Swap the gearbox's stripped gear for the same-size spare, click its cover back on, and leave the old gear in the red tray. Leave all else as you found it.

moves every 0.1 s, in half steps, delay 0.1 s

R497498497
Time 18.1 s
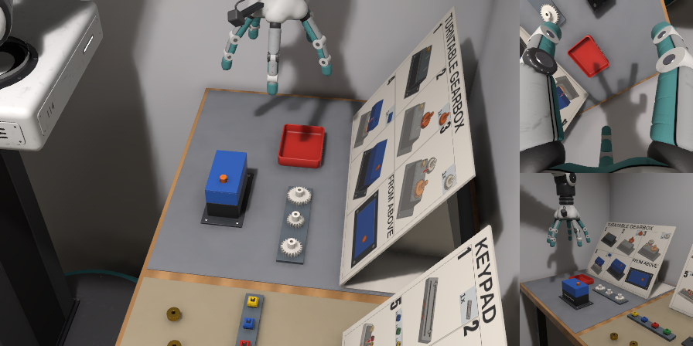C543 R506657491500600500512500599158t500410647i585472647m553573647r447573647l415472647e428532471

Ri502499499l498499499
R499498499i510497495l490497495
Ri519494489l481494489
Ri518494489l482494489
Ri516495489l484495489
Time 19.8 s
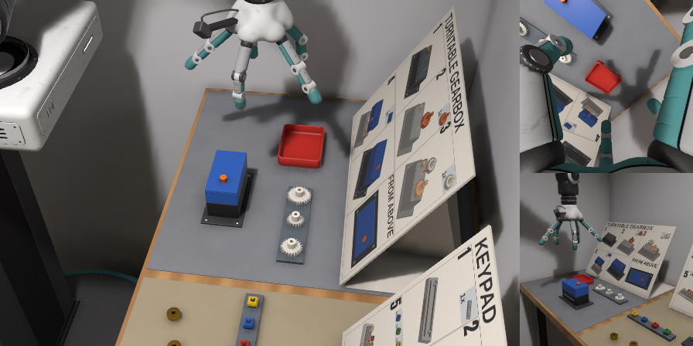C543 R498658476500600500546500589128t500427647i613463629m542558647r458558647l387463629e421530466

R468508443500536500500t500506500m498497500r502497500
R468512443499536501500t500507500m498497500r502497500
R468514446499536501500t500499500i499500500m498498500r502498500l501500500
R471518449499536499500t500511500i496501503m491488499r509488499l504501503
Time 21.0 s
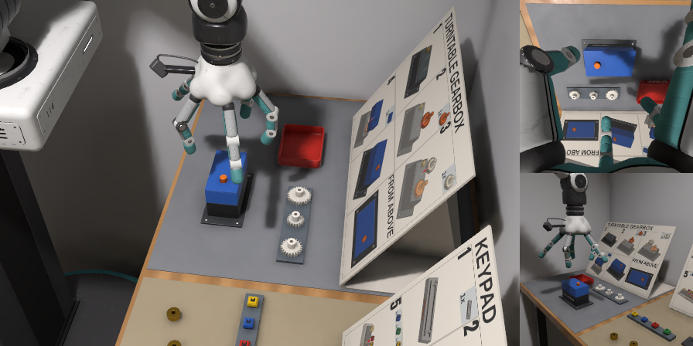C543 R485667452500600500588500547109t500437646i613463629m537550647r463550647l388464630e418529459

Rl499500499
Rl498499498
R497498497
hold
R497498497l499500499
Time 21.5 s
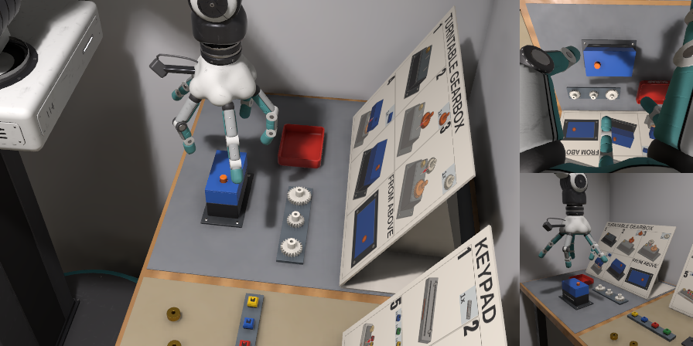C543 R485667451500600500588500547109t500437646i613463629m537550647r463550647l388463630e418529459

hold
hold
R499504499501508499500t500502501m499499500r501499500
R499510499501516499500t500505501m497496500r503496500
R497518500500524500500
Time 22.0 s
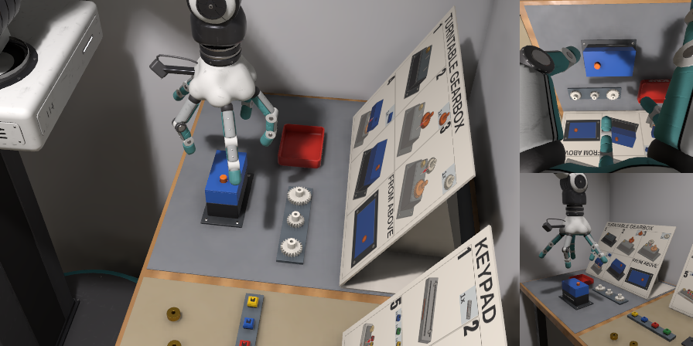C543 R485668451500600500590500544108t500438647i613463629m536550647r464550647l387464629e418529459

R497524503500530500500t500504500m497496500r503496500
R497526503500532500500t500504500m497496500r503496500
R497526503500534500500t500504500m497496500r503496500
R497526503500536500500t500505500m497496500r503496500
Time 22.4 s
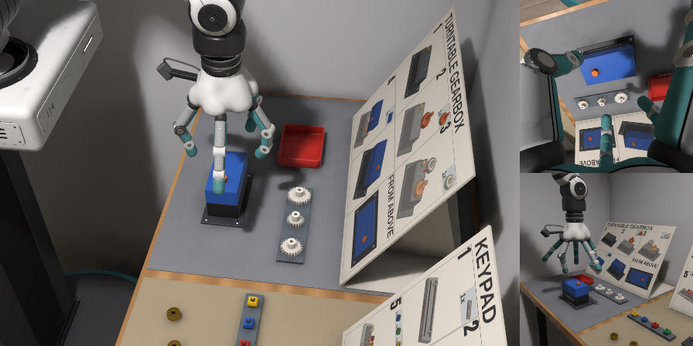C543 R485673452500600500598500522097t500443647i613464629m533545647r467545647l387464629e422530459

R496526502500536500500t500505500m497496500r503496500
R497528500500534497500t500505500m497496500r503496500
R497530500500532497500t500505500m497496500r503496500
R497542500500524500500t500506500m497496500r503496500
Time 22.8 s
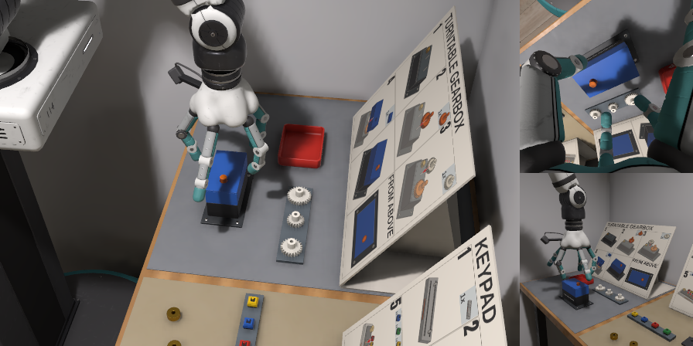C543 R485680453501600500600499495085t500449647i613464629m530541647r470541647l387464629e428532458

R499552501500514500500t500506500m497495500r503495500
R499548501t500506500m497495500r503495500
R497536500501502499500t500506500m497495500r503495500
R499518499t500506500m496495500r504495500
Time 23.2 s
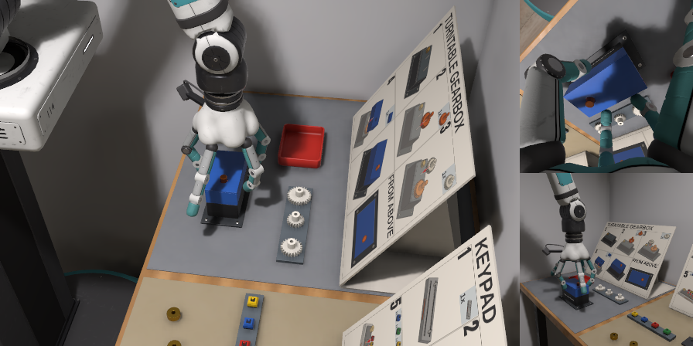C543 R485690453500600500599500485073t500456647i613464629m526536647r474536647l387464629e437537458

Rt500506500m496495500r504495500
Rt500506500m496495500r504495500
Rm496495500r504495500
Rt500501499m496495499r504495499
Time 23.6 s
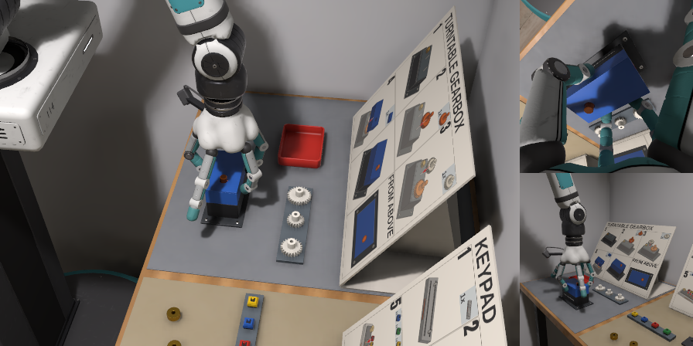C543 R485692453501600500599499485059t500462648i613464629m522530647r478530647l387464629e440538457

Rm498498499r501499499
Rt500516494i497501503m493490496r507490496l503501502
Rt500530486i495501505m487482490r513481490l506502505
Rt500538479i494502505m482475485r518474485l506502505
Ri494502505m484475485l506502505
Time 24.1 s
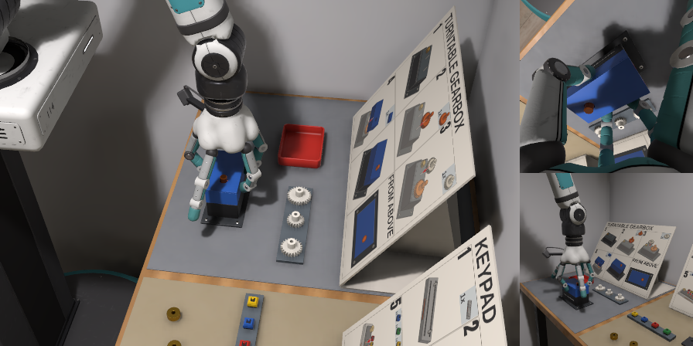C543 R485692453501600500599499485053t500464646i611464631m519528646r481528646l391465632e440538457

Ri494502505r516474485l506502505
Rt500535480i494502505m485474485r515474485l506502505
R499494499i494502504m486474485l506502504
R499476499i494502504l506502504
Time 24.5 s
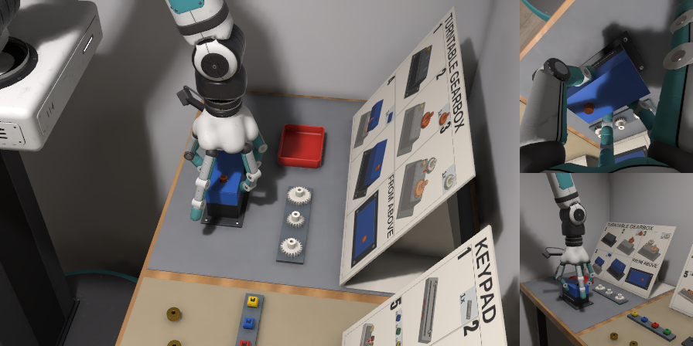C543 R485692453501600500599499485052t500465646i604466637m518528646r481528646l397467638e440538457

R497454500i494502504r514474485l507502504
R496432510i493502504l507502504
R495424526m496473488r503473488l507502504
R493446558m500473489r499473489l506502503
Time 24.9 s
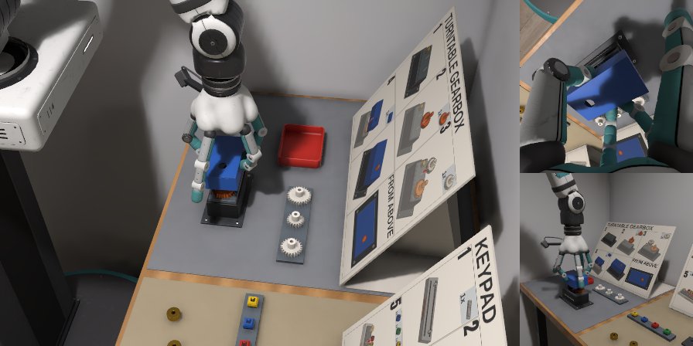C543 R485681455501600500599499485047t500465646i596469642m509528643r490528643l405469642e431533459

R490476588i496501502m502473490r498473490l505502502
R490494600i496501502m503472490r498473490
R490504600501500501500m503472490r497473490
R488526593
